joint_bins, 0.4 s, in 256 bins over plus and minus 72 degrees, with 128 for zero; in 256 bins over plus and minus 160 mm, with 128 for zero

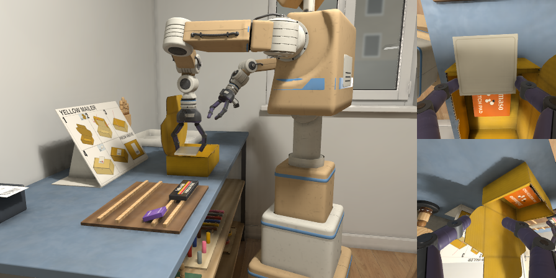R joints 83 47 -91 103 -43 -1 -10, 470 -141 190, 31 59 -75, -89 46 0, 44, tips 0 -30 146, 0 30 147. L joints 95 20 -112 95 -70 3 2, 391 186 109, -1 0 -100, 95 31 -1, 74, tips 0 46 146, 0 -44 147. Torso joints 558. Base. Camera -266 1194 362, 49 -85 -18, -87 -50 -1

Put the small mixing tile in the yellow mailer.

128 128 128 128 128 128 128 89 128 128 128 128 128 128 126 102 129 98 126 136 125 119 128 128 128 128 128 128 128 128 128 128
